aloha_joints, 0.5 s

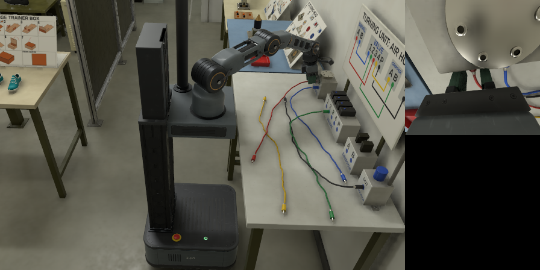R joints -38 72 42 -10 55 42, 605 385 911, 24 0 -97, 1 -100 0, 28. Torso joints 568. Base. Camera 39 -1249 1843, 0 77 -63, 100 2 3
[-0.656, 1.250, 0.740, -0.180, 0.960, 0.737, 0.29, 0.568, 0.000, 0.000, 0.000]

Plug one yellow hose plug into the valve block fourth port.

[-0.662, 1.112, 0.911, -0.179, 0.923, 0.713, 0.29, 0.568, 0.000, 0.000, 0.000]
